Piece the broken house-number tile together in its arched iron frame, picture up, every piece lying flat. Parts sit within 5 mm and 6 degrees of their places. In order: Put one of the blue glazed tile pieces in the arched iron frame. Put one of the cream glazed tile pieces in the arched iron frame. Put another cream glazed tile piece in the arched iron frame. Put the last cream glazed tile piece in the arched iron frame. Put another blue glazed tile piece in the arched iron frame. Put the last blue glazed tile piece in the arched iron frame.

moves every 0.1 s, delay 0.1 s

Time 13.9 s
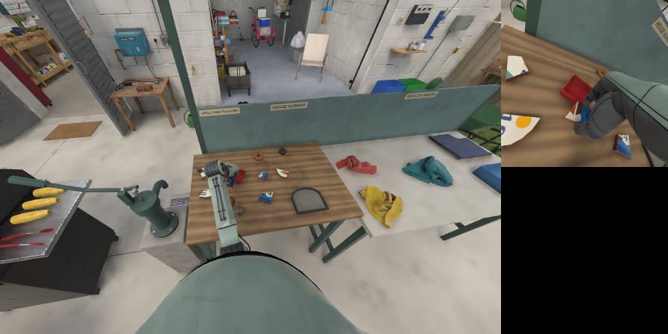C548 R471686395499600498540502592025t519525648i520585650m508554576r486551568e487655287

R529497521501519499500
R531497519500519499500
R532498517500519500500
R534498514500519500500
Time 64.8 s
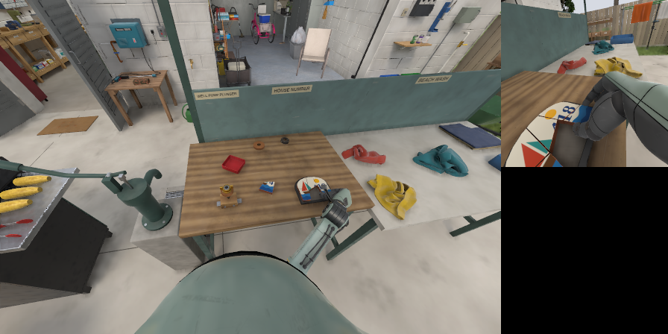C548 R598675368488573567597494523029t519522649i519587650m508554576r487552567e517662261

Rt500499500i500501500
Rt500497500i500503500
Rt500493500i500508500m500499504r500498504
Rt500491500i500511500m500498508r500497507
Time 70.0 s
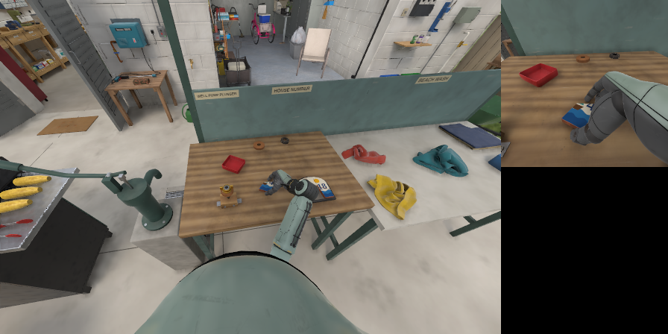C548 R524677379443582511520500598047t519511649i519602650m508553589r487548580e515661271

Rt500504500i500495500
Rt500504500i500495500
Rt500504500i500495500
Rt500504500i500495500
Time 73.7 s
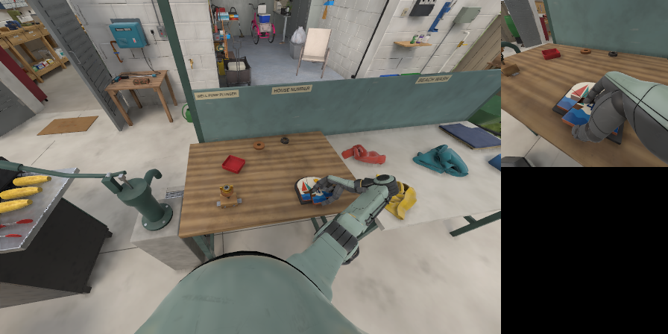C548 R585674362445581481467501595037t519517649i519593650m508554576r487552568e563627293

hold
Rt501508499i501492499
Rt501500500i500499500
Rt500499500i500501500
hold
Rt500499500i500501500
Ri500501500
Rt500496500i500504500
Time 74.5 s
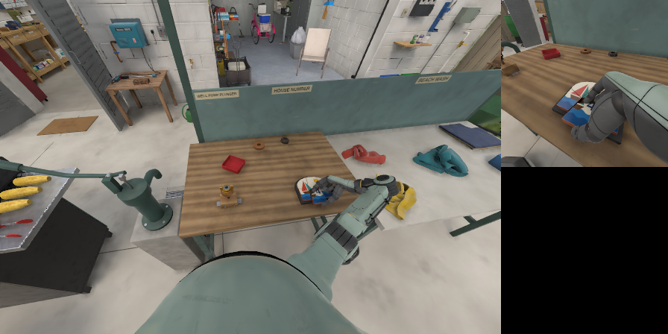C548 R585674362445581481467501595040t519515649i519595650m508554576r487552568e563627293

hold
Rt500498500m500500501r500499501
Rm500499506r500498505
Rt500501500m500500507r500497508
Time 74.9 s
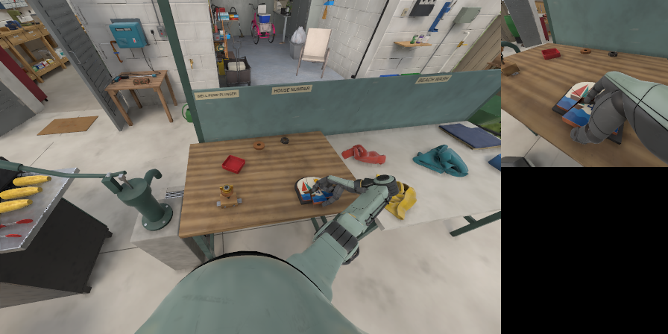C548 R585674362445581481467501595046t519512649i519599650m508554576r487552568e563627293

Rm500500507r500497508
R499499499503500501500m500500507r500499506
R497497498507500503500m500499506r500500504
R496498497509500503500
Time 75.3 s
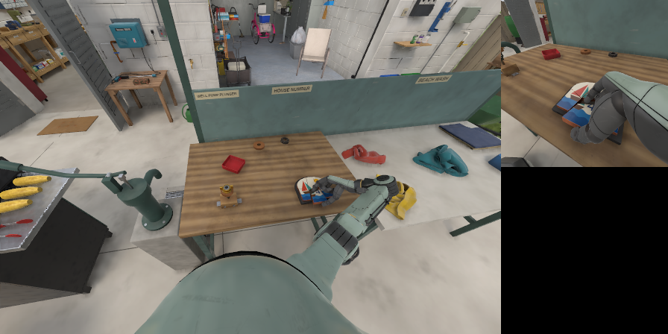C548 R585673362445581482467499595045t519513649i519599650m508554585r487548577e562628292

R496499498509500503500m500499502r500500502
R496500502507500503500
R497500507
R498500510
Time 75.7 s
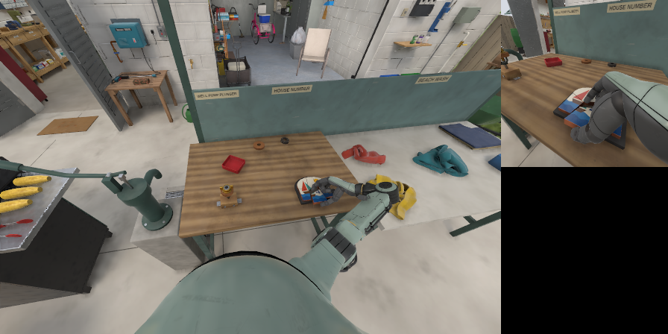C548 R583673362441581492468485594044t519513649i519599650m508552589r487549580e561631289

R499500511t500501500
R499500510
R499500509
R499500507
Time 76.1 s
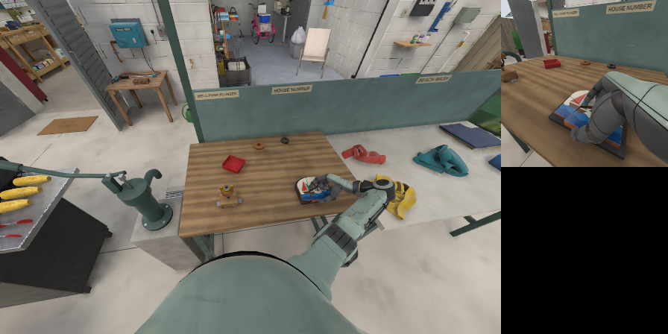C548 R582673366441580492468485593044t519513649i519599650m508552589r487549580e562628292

R499499505
R499499504
hold
R500500499
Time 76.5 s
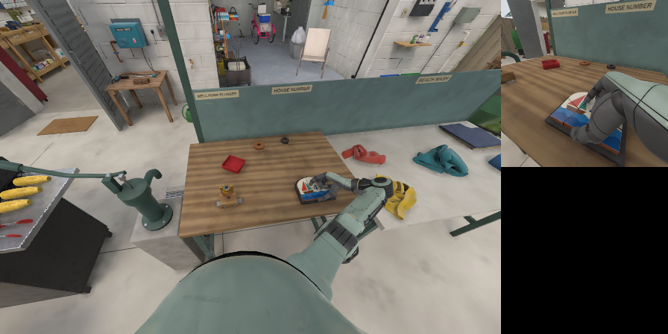C548 R582673369441580492468485593044t519513649i519599650m508552589r487549580e563627293

R500500497
hold
R500500499
hold
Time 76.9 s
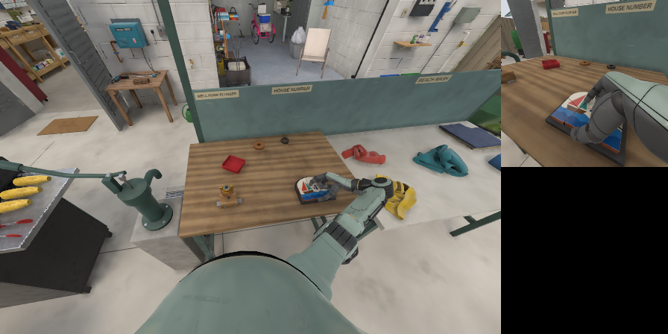C548 R582673368441580493468485593043t519513649i519599650m508552589r487549580e562627293

hold
hold
R500491500t500497500i500503500
R501481499t500493500i500507500
R506475497t500490500i500510500
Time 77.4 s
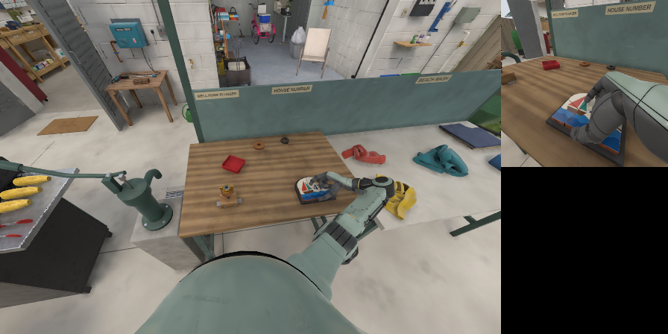C548 R582670368441580493468485593045t519512649i519601650m508552589r487549580e562627293

R513471494t500489500i500511500
R523469491t500489500i500511500
R529470487t500490500i500509500
R531474486
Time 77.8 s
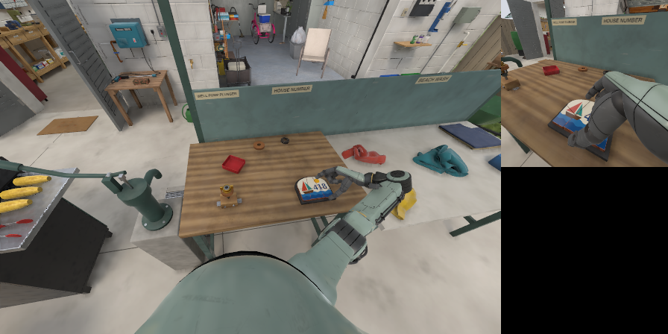C548 R590657365441580493468485594066t519498649i519615650m508552589r487549580e566623292

R530479486
R524486490
R517492493
R508496496
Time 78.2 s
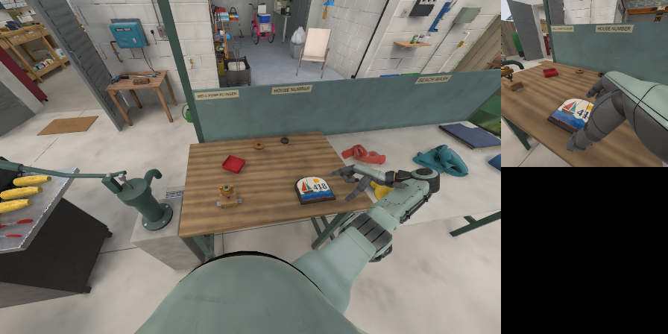C548 R601649360441580493468484593073t519494649i519618650m508552589r487549580e576612292

hold
hold
hold
hold
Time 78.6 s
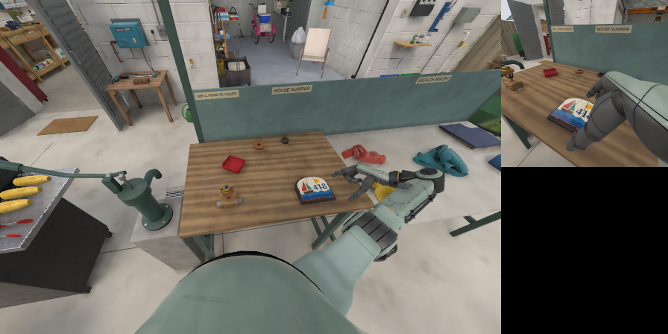C548 R603649359441580493468485593072t519494649i519618650m508552589r487549580e577609292

hold
R500500500
hold
hold
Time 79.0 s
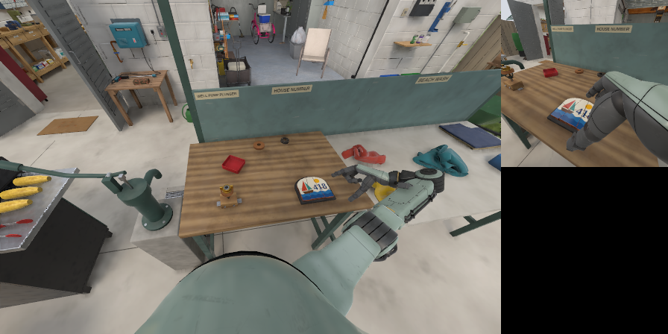C548 R603649359441580493468485593072t519494649i519618650m508552589r487549580e577609292

R500500500
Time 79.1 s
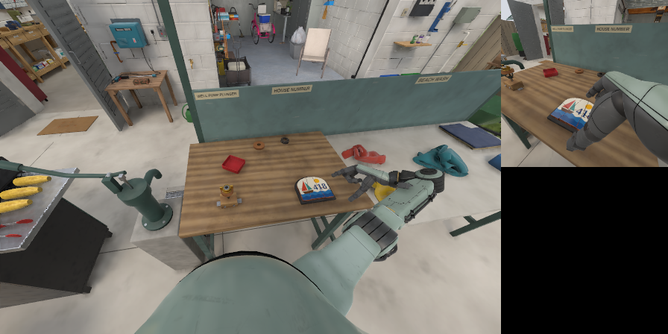C548 R603649359441580493468485593072t519494649i519618650m508552589r487549580e577609292

done
